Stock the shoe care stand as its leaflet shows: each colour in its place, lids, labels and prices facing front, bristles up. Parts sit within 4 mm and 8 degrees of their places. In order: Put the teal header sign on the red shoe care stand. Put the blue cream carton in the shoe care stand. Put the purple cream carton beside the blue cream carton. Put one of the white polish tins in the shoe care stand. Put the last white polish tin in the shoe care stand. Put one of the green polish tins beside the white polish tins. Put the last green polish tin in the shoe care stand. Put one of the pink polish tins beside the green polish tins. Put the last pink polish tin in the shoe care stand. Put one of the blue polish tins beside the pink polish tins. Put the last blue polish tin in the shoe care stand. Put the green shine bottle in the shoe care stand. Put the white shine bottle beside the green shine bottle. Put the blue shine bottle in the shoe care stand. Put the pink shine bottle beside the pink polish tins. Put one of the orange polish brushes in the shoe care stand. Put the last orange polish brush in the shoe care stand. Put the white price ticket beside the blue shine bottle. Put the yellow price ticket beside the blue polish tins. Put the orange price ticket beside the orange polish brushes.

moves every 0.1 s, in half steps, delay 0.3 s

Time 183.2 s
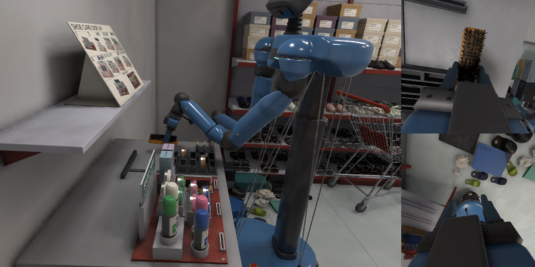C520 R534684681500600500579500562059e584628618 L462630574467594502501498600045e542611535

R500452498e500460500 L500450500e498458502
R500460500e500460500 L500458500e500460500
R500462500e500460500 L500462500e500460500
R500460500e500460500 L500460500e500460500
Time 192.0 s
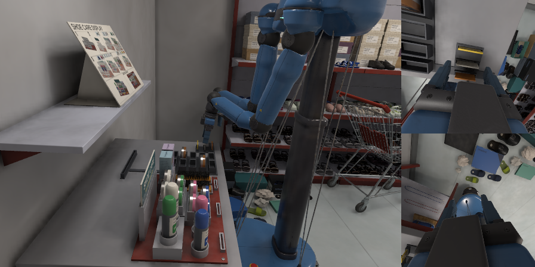C520 R535647681500600500579500562059e584591618 L514635590485599500500500600078e571587528

L500538500
L500524500500500500478
L500510500
hold
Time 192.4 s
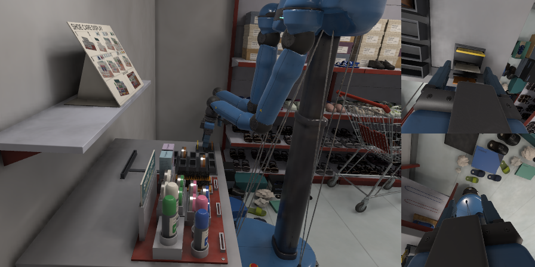C520 R535647681500600500579500562059e584591618 L514643590485599500500500600078e571587527

hold
hold
hold
hold
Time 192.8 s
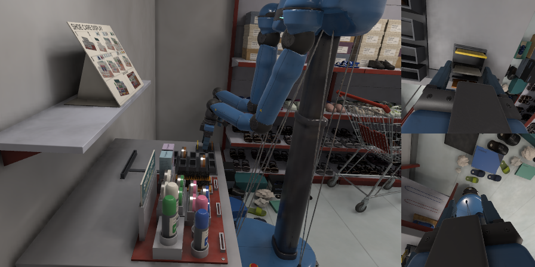C520 R535647681500600500579500562059e584591618 L514644591485599500500500600068e571587527

hold
L500490500
L500474500
L497456493
L489442482
L476436458500500502500
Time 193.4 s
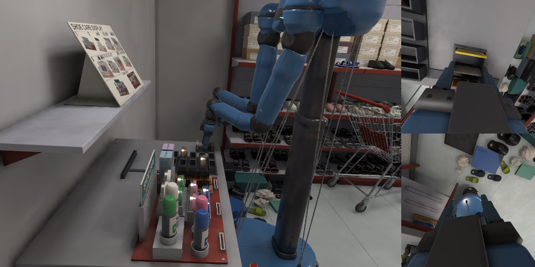C520 R535647681500600500579500562059e584591618 L514643591485599500500500600060e571587527

L463438431
L457448412502500500500
L454458403
L457468398500498502500
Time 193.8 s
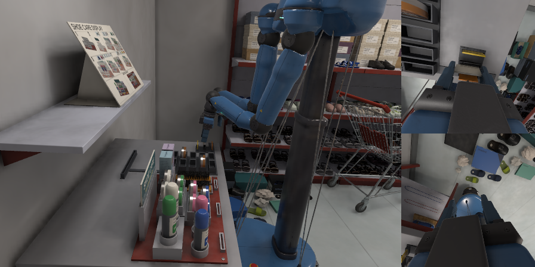C520 R535647681500600500579500562059e584591618 L510630584484599500500500600060e571588524

L460474392
L465478389497500504500
L471482388
L480488386
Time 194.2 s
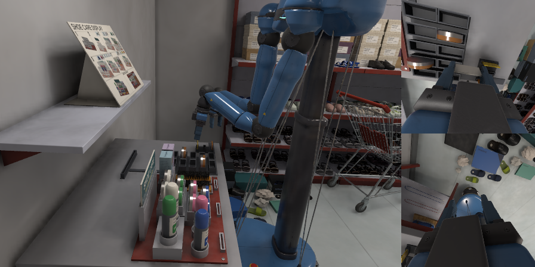C520 R534647681500600500579500562059e584591618 L500621562484599502500498600060e572589516

L487490383
L493494382498500502500
L501496382
L509496384498500502500
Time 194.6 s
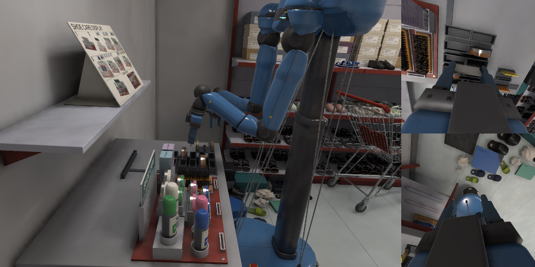C520 R535647681500600500579500562059e584591618 L495617540483598501500499600060e574590511

L515498385
L523500384
L529502385496498501500
L535504387
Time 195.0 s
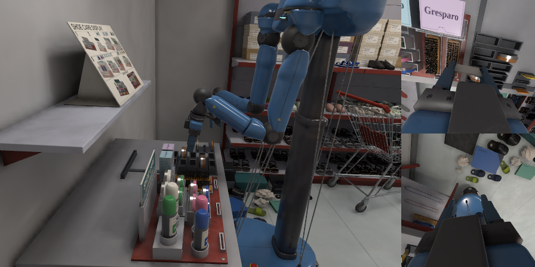C520 R534647681500600500579500562059e584591618 L495616514482598501500499600060e579591506

L539504387496500499500
L541504388
L543506388
L542508390498500498500
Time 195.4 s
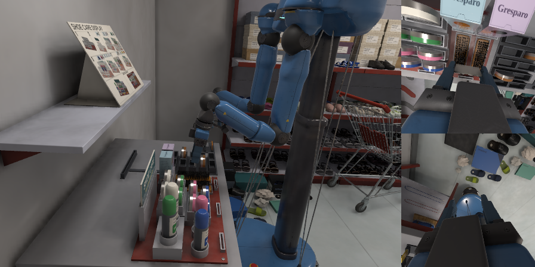C520 R535647681500600500579500562059e584591618 L502616488481598500500500600060e584591505

L541510390
L539512387498500498500
L537514387497500495500
L533518386
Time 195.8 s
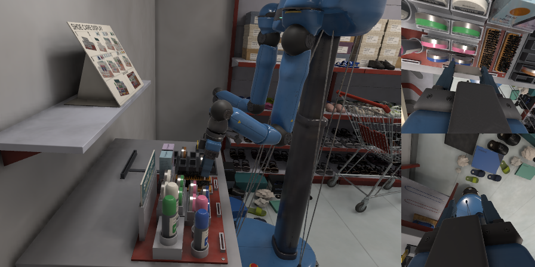C520 R535647681500600500579500562059e584591618 L512617461482598499500501600060e583591502

L529522385500498498500
L522530388500498498500
L515540393500500498500
L510552410
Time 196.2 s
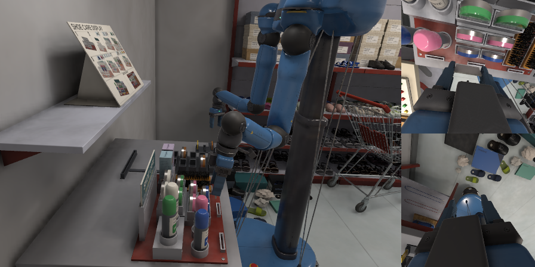C520 R535647681500600500579500562059e584591618 L520621436484599499500501600060e578590492

L504562438
L499560465498500498500
L499546485
L498528498
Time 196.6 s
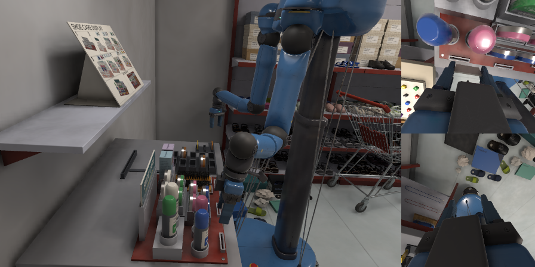C520 R535646681500600500579500562059e584591618 L524629416484599501500499600060e574587483

L500512502
hold
hold
hold
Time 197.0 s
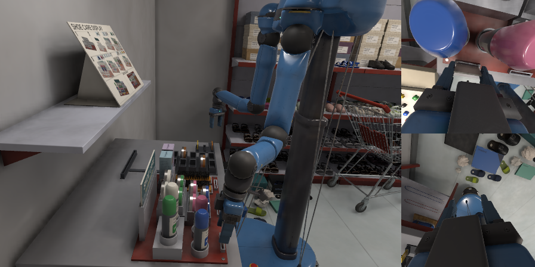C520 R534647681500600500579500562059e584591618 L524639412485599500500500600060e573586480

L500504500
L500506498
L500510498
L500514500
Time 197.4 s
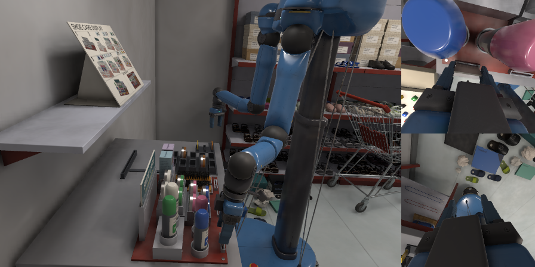C520 R535647681500600500579500562059e584591618 L524640412485599500500500600060e573586481

L500516500
L500514500
hold
hold
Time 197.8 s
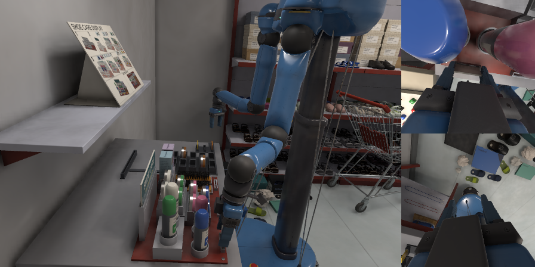C520 R535647681500600500579500562059e584591618 L524642412485599500500500600060e573586481

hold
hold
L502500500
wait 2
L502500500500500500513
hold
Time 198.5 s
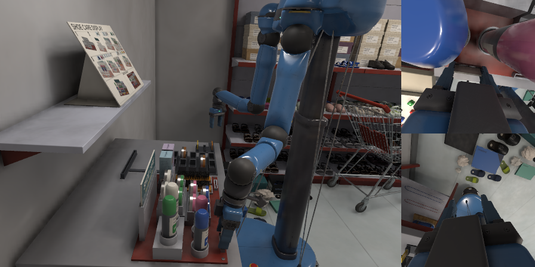C520 R535647681500600500579500562059e584591618 L524644412485599500500500600060e573586481

hold
hold
L500496500
L500472500
L499448504
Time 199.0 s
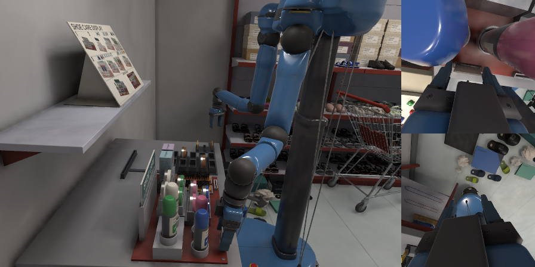C520 R535647681500600500579500562059e584591618 L524644412485599500500500600073e573586481

L498434518
L499432536500500500506
L495438566
L491448594500500502500
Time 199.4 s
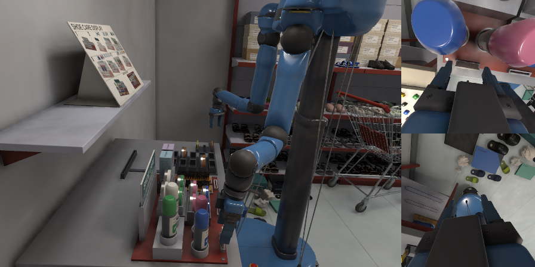C520 R534647681500600500579500562059e584591618 L524636413485599500500500600073e573586481

L484462609
L477474614
L471484613500500500500
L467490612
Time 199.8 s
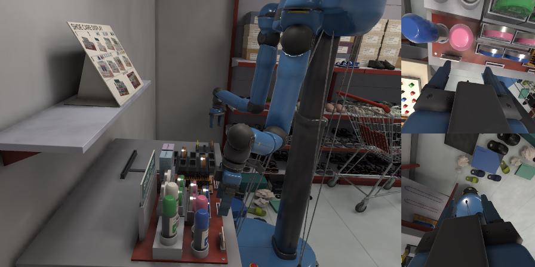C520 R535647681500600500579500562059e584591618 L522622432484599499500501600079e578590493

L463494613
L461496613
L459500612502500498500
L457502612
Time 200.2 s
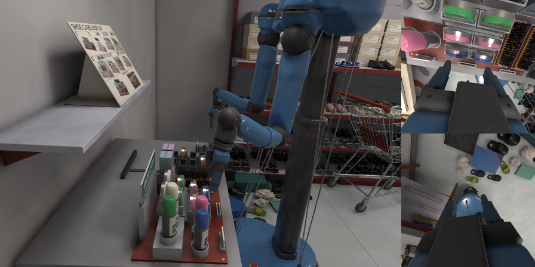C520 R535647681500600500579500562059e584591618 L516619454484599498500502600079e582591501

L455502611502500498500
L453504611502500498500
L451506611502500498500
L454506609503500496500
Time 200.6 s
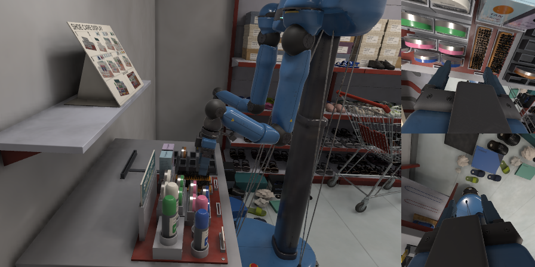C520 R535647681500600500579500562059e584591618 L506619482486599498500502600079e585591505

L456504609
L457506612503500496500
L459506614503500495500
L463506615
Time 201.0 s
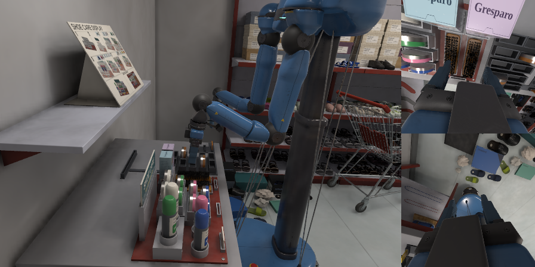C520 R535647681500600500579500562059e584591618 L495620506488599499499501600079e577590506

L470506616503500496500
L478506618503500495500
L488506618503502495500
L500506620501502494500
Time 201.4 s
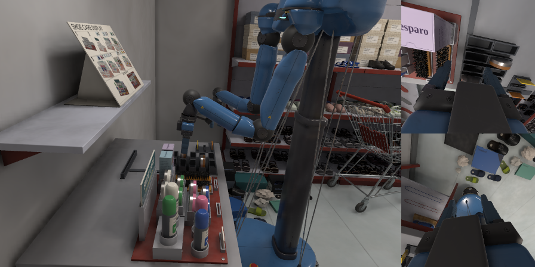C520 R534647681500600500579500562059e584591618 L488621528491600500499500600079e569589510

L515508619501500494500
L530510614501500494500
L543514609501500496500
L553522602501500496500
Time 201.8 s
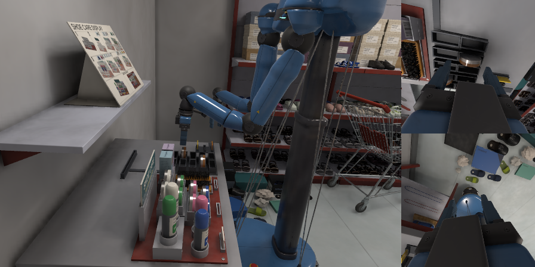C520 R534647681500600500579500562059e584591618 L488623557496600500500500600079e558585521

L556532595
L552542584500500498500
L538544563
L522538543
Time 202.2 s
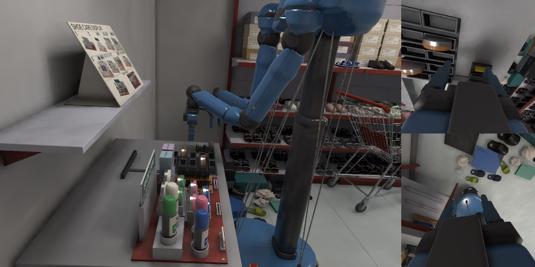C520 R535647681500600500579500562059e584591618 L497627578499600500500500600079e559583528

L510520522
L503506505
hold
hold
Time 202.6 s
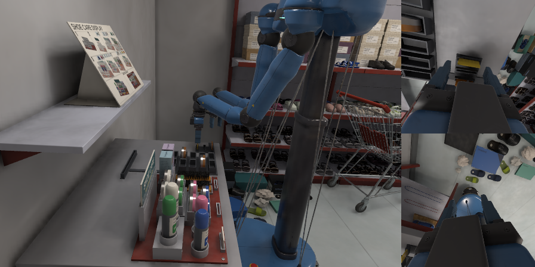C520 R535647681500600500579500562059e584591618 L504636590500600499500501600079e561582533

hold
hold
L500518502
L500538500
L500538500
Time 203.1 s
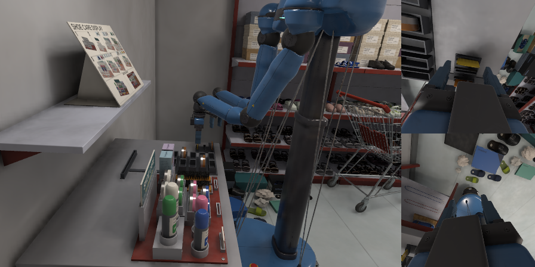C520 R535647681500600500579500562059e584591618 L504636590500600500500500600079e561582533

L500530500500500500478
L500516500
hold
L500500500
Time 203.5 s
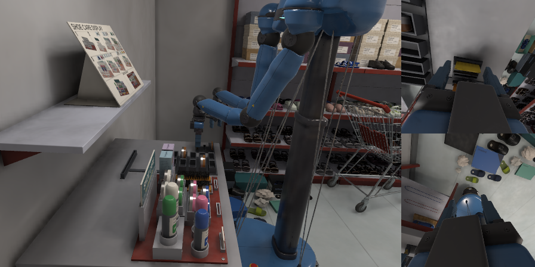C520 R534647681500600500579500562059e584591618 L504643590500600500500500600079e561582534

hold
hold
hold
L500500500500500500496
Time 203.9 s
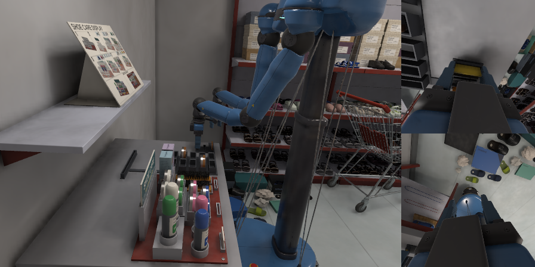C520 R535647681500600500579500562059e584591618 L504644590500600500500500600060e561582534

L500498500
L500482498
L499464496
L495448487504500503500
L487438471505500505500
L480434445507500507500
L475434422508500510500
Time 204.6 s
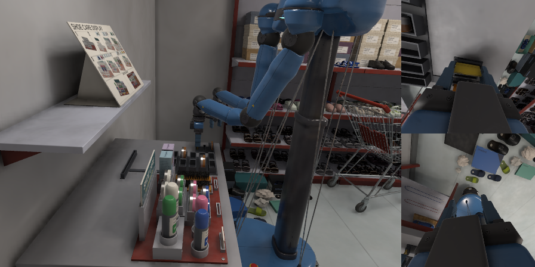C520 R534647681500600500579500562059e584591618 L504639590499600500500500600060e561583532

L471438409508500512500
L473444401505500513500
L476450397503500515500
L477456393501500515500
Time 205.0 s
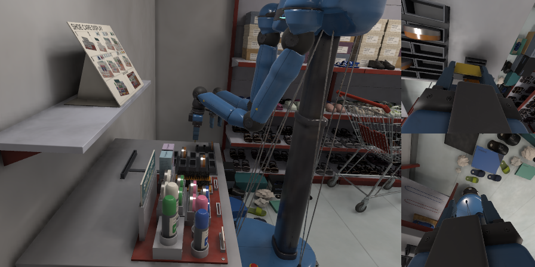C520 R535647681500600500579500562059e584591618 L499624576493600507500493600060e565586523

L481462390499498514500
L484466389497498514500
L488468387495500513500
L493472384493498513500
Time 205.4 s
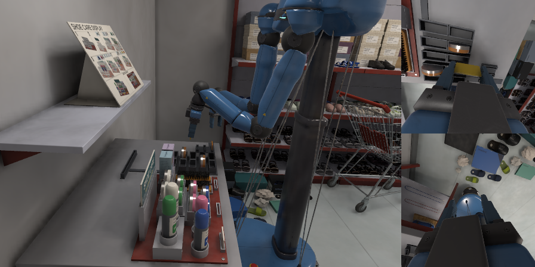C520 R535647681500600500579500562059e584591618 L494613553482598510501490600060e571589514

L497478381492498511500
L501482382492498511500
L508486381490498508500
L512490380487498505500
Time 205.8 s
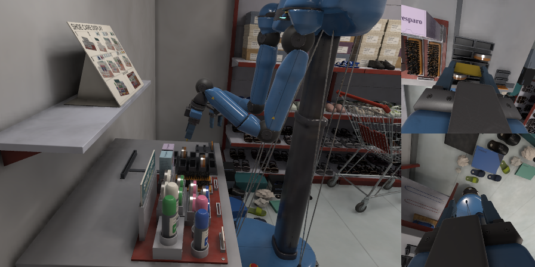C520 R534647681500600500579500562059e584591618 L492607528472596507501493600060e577590508

L518496381485498503500
L524502382485496501500
L533510384486496497500
L541516386487498491500
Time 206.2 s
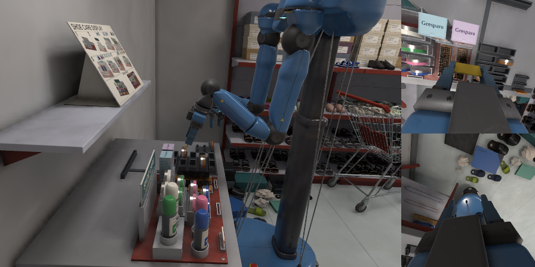C520 R535647681500600500579500562059e584591618 L494604501467594499500501600060e582591505

L548524391490498488500
L553534397493498484500
L562548406498498481500
L566558417503498476500
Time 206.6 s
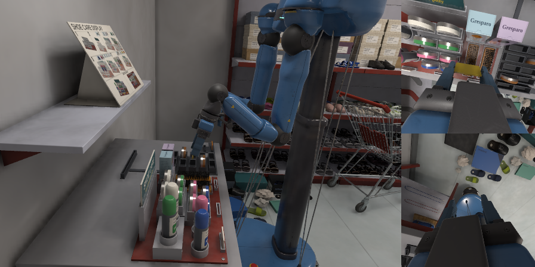C520 R535647681500600500579500562059e584591618 L501605479469595491499509600060e584591505

L566574436507500473500
L558586453511500474500
L542590472513500478500
L525582489511500486500
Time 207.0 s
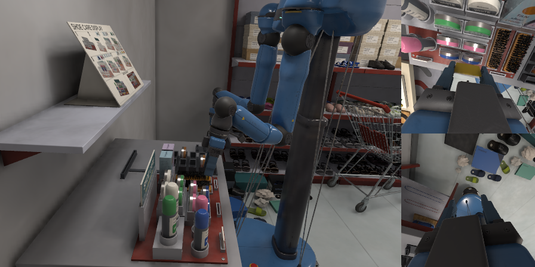C520 R535647681500600500579500562059e584591618 L514615459483598490499510600060e585591504

L511562498505500493500
L502538500
L500518500
hold
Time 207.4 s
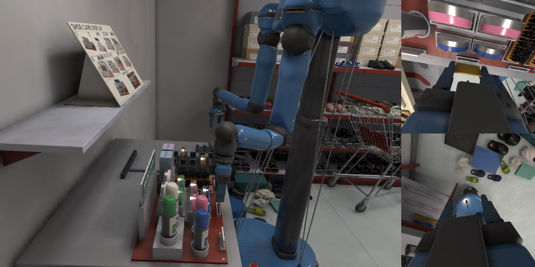C520 R534647681500600500579500562059e584591618 L524636452499600500500500600060e585591503

hold
hold
L500502500
L502506500
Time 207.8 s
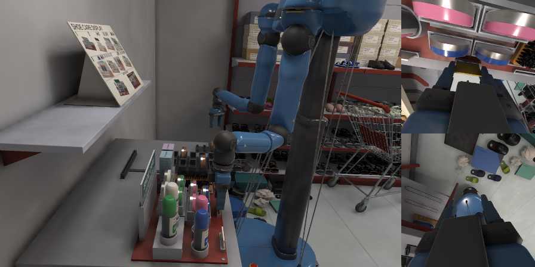C520 R535647681500600500579500562059e584591618 L524639452499600500500500600060e585591503

L502510500
L500514500
L500516500
L500516500
hold
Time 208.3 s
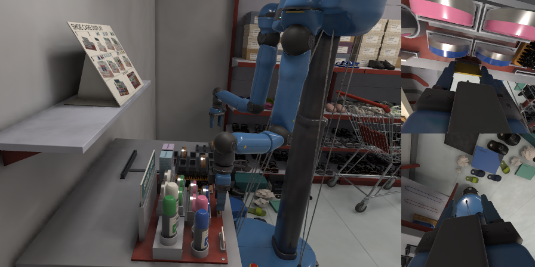C520 R535647681500600500579500562059e584591618 L524641452500600500500500600060e585591503

hold
hold
L500500500500500500513
hold
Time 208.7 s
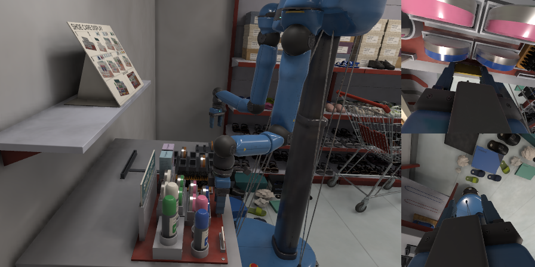C520 R535647681500600500579500562059e584591618 L524644452500600500500500600060e585591503

hold
hold
L500486500
L500462500
L495440505
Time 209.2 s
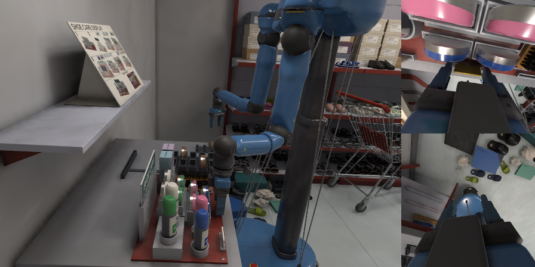C520 R535647681500600500579500562059e584591618 L524644452500600500500500600073e585591503

L485426515497500504500
L467426534494500509506
L447434559493500513500
L437448579493500515500
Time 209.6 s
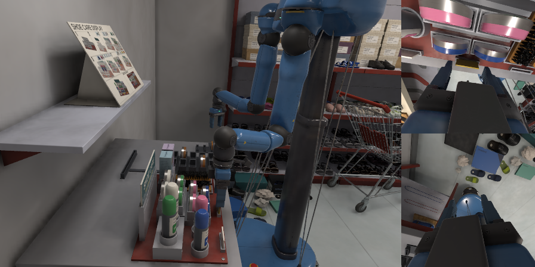C520 R535647681500600500579500562059e584591618 L523634453499600500500500600073e585591503

L435462591496500518500
L439474600501500516500
L448484606503500515500
L458490610505502513500
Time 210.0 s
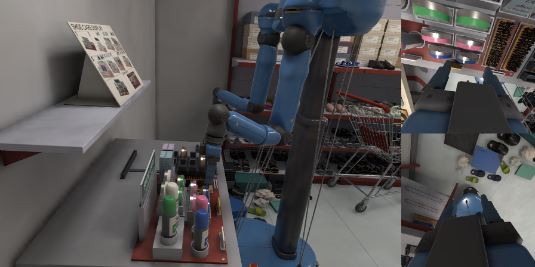C520 R535647681500600500579500562059e584591618 L511620467489599494499506600079e585591504

L467494616508502512500
L480498618509500508500
L492500621510500502500
L504502621511502498500
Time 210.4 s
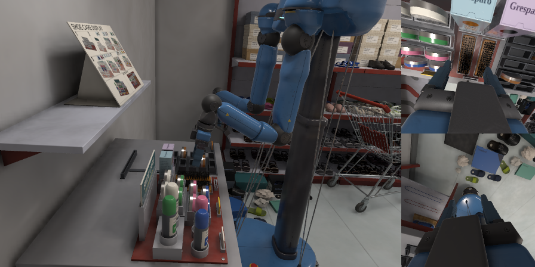C520 R534647681500600500579500562059e584591618 L501617491478598496499504600079e586591505

L515504619511502496500
L525508617509502494500
L534510615508502489500
L541512612505500487500
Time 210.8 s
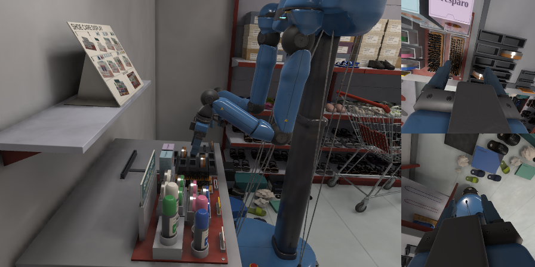C520 R534647681500600500579500562059e584591618 L500617521478597503500497600079e586591506

L545514611503500486500
L547518609501502486500
L545522609499502485500
L546528607496500487500
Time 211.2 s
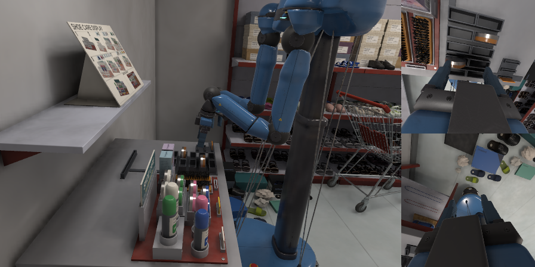C520 R535647681500600500579500562059e584591618 L509619546486599506500494600079e583591508

L544532605496500489500
L538538604496500491500
L531546600496500491500
L521546586497500493500
